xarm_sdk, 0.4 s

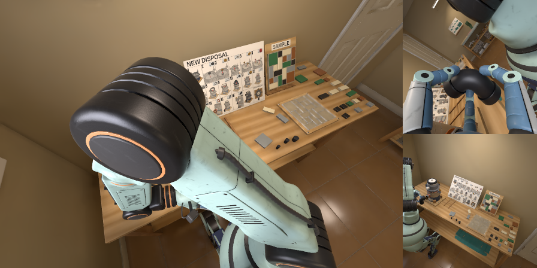R 128 61 161, -23 -97 -9, -14 12 -98, 42, tips 0 -30 145, 25 14 145, -24 14 145. Base. Camera 42 180 637, 50 -23 -83, -42 -91 0
arm.set_servo_cartesian([128.3, 61.0, 161.2, -95.1, -9.5, 167.7])
arm.set_gripper_position(250)
arm.move_thumb(0.0, -30.1, 145.1)
arm.move_index(24.8, 14.3, 145.3)
arm.move_middle(-24.4, 13.8, 145.4)
base.move(0.0, 0.0, 0.0)

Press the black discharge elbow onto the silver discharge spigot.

arm.set_servo_cartesian([158.3, 91.5, 110.3, -90.8, -19.8, 180.0])
arm.set_gripper_position(162)
arm.move_thumb(0.0, -14.1, 139.1)
arm.move_index(-1.7, 3.8, 132.4)
arm.move_middle(1.5, 1.3, 132.4)
